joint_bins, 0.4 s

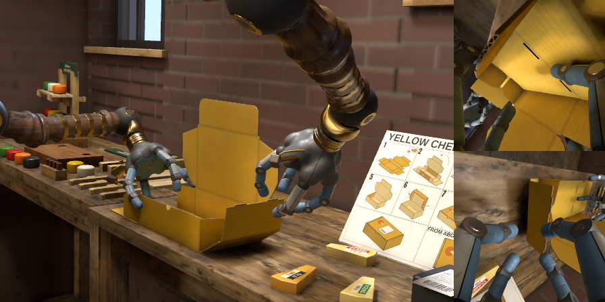R joints 70 69 -112 90 111 -54 -40, 623 -286 148, 3 65 -76, 67 55 50, 56, tips 0 -38 179, 38 0 179, 0 37 179, -38 0 178. L joints 32 11 -24 81 57 -96 -94, 613 126 62, 2 -79 -62, 0 62 -79, 85, tips 0 57 179, 92 0 180, 0 -47 179, -97 2 178. Torso joints 543. Base. Camera -274 -1224 452, 61 77 -16, 79 -62 4

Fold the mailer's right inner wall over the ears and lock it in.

122 93 136 64 159 100 66 73 128 128 128 128 128 128 128 128 128 128 128 128 128 128 128 129 128 128 128 124 128 128 128 128 128 128 128 128 128 128 128 128 127 128 128 128
